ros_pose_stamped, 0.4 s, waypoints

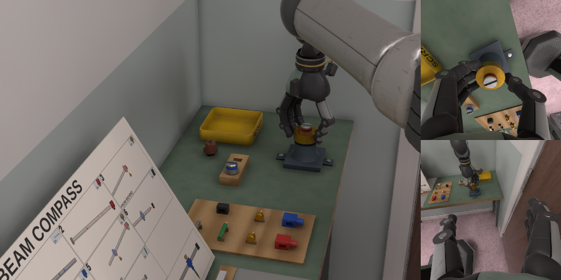R 464 -297 296, 65 58 -50, 68 -74 2, 126, tips 0 -75 145, 23 74 147, 0 74 147, -23 74 147. L 655 53 74, 0 1 -100, -95 -31 0, 48, tips 0 33 145, 23 -27 147, 0 -33 147, -23 -27 146. Base. Camera -457 796 778, 80 -37 -48, -43 -90 -2
right_pose: {position: {x: 0.4636, y: -0.2974, z: 0.2957}, orientation: {x: -0.804, y: -0.319, z: -0.471, w: 0.173}}
right_gripper: {position: 0.1261}
right_thumb: {thumb_x: 0.0000, thumb_y: -0.0753, thumb_z: 0.1451}
right_index: {index_x: 0.0230, index_y: 0.0736, index_z: 0.1467}
right_middle: {middle_x: 0.0000, middle_y: 0.0736, middle_z: 0.1467}
right_ring: {ring_x: -0.0230, ring_y: 0.0736, ring_z: 0.1467}
left_pose: {position: {x: 0.6551, y: 0.0532, z: 0.0738}, orientation: {x: -0.810, y: 0.586, z: 0.002, w: 0.003}}
left_gripper: {position: 0.0475}
left_thumb: {thumb_x: 0.0000, thumb_y: 0.0325, thumb_z: 0.1451}
left_index: {index_x: 0.0230, index_y: -0.0271, index_z: 0.1468}
left_middle: {middle_x: 0.0000, middle_y: -0.0327, middle_z: 0.1472}
left_ring: {ring_x: -0.0230, ring_y: -0.0274, ring_z: 0.1463}
base: {forward: 0.0000, left: 0.0000, turn_left: 0.000}

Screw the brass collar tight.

right_pose: {position: {x: 0.4635, y: -0.2973, z: 0.2957}, orientation: {x: -0.804, y: -0.319, z: -0.471, w: 0.173}}
left_pose: {position: {x: 0.6545, y: 0.0535, z: 0.0732}, orientation: {x: -0.736, y: 0.677, z: 0.001, w: 0.004}}
left_gripper: {position: 0.0307}
left_thumb: {thumb_x: 0.0000, thumb_y: 0.0061, thumb_z: 0.1362}
left_index: {index_x: 0.0230, index_y: -0.0162, index_z: 0.1438}
left_middle: {middle_x: 0.0000, middle_y: -0.0164, middle_z: 0.1433}
left_ring: {ring_x: -0.0230, ring_y: -0.0170, ring_z: 0.1433}
base: {forward: -0.0001, left: -0.0001, turn_left: 0.000}
